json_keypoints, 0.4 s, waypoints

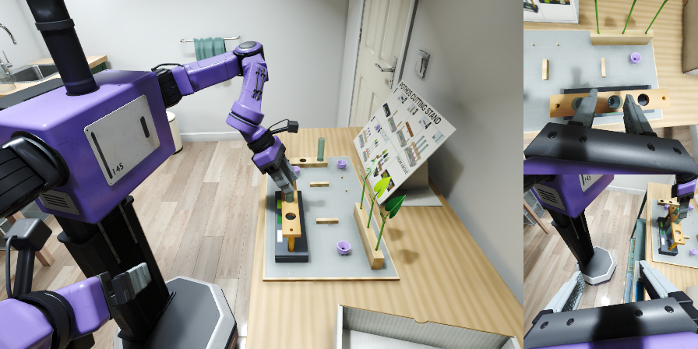R 345 -329 1106, -31 69 -66, 83 54 17, 94. L 493 123 985, 52 3 -86, 5 -100 0, 46. Base. Camera 642 -479 1449, -29 77 -57, 95 31 -6
{"right": {"points": [382.8, -411.3, 1185.2, 298.2, -359.6, 1096.9, 392.3, -298.3, 1116.1]}, "left": {"points": [431.3, 119.7, 1088.1, 495.1, 90.3, 985.4, 491.5, 155.7, 985.3]}, "base": [0.0, 0.0, 0.000]}

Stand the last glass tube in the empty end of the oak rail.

{"right": {"points": [382.5, -410.4, 1185.7, 297.9, -358.8, 1097.2, 392.1, -297.5, 1116.4]}, "left": {"points": [443.0, 250.1, 1097.3, 515.5, 245.2, 996.4, 490.7, 305.9, 996.8]}, "base": [0.1, 0.0, 0.000]}
